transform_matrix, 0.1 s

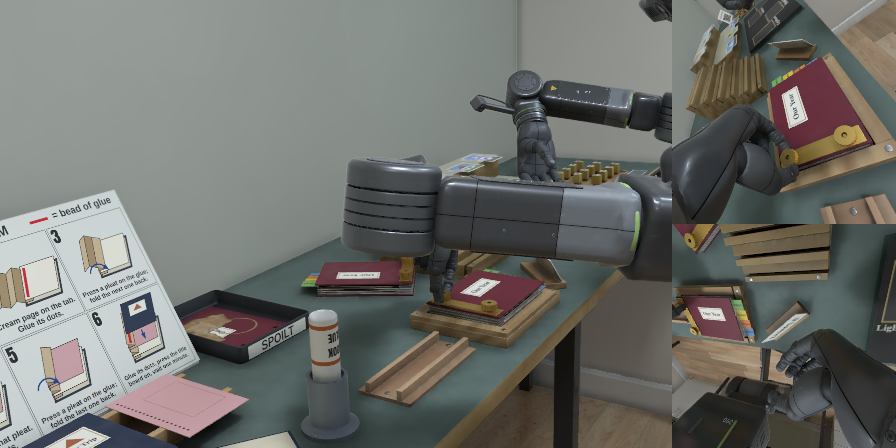R 417 -278 182, -69 71 -12, 17 0 -98, 26, tips 16 26 125, 21 67 126, 4 67 125, -12 68 121, -27 69 110. L 459 52 59, 0 0 -100, -15 99 0, 9, tips 16 -29 124, 16 -62 125, 7 -45 63, -10 -42 56, -22 -42 51. Base. Camera -93 1082 495, 57 -78 -26, -82 -57 -6
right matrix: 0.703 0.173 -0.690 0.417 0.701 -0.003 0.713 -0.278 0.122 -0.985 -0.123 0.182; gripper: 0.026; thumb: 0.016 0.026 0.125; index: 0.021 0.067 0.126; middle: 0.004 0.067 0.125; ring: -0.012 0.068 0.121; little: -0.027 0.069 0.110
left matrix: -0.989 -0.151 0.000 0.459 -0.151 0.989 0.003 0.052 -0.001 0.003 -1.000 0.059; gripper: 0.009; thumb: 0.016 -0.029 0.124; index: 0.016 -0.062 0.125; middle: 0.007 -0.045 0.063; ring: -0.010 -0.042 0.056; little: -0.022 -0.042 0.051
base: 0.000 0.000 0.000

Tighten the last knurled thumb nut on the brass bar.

right matrix: 0.703 0.172 -0.690 0.417 0.701 -0.002 0.713 -0.278 0.121 -0.985 -0.122 0.181; index: 0.021 0.067 0.125; ring: -0.012 0.067 0.121; little: -0.027 0.070 0.110
left matrix: -0.964 0.265 0.000 0.459 0.265 0.964 0.003 0.053 0.001 0.003 -1.000 0.059; gripper: 0.000; thumb: 0.016 -0.042 0.120; index: 0.018 -0.049 0.120; middle: 0.007 -0.044 0.063; ring: -0.010 -0.043 0.055
